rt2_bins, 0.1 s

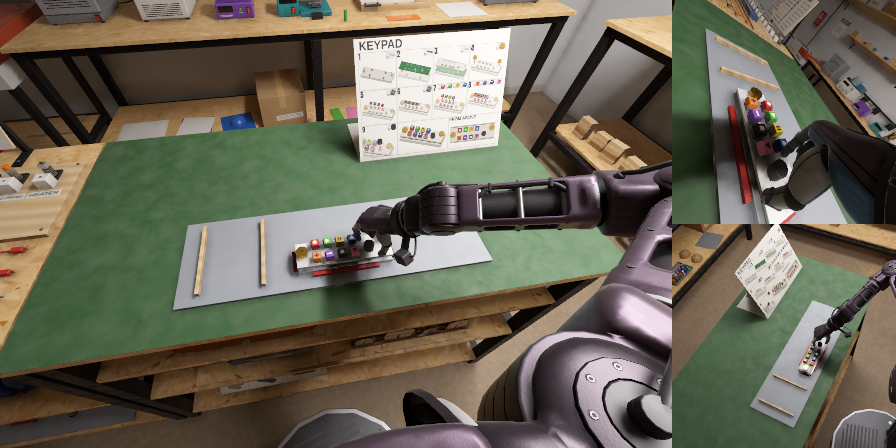R 408 -234 52, 4 2 -100, 90 44 5, 29, tips 13 10 105, 13 66 106, 5 36 59, -8 33 53, -18 33 47. Base. Head -24 52. Camera 119 -34 555, 57 -25 -78, -40 -92 0

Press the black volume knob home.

0 128 128 128 128 128 128 159 128 128 128 128 128 128 128 128 128 128 128 129 128 128 128 128 128 128 128 128
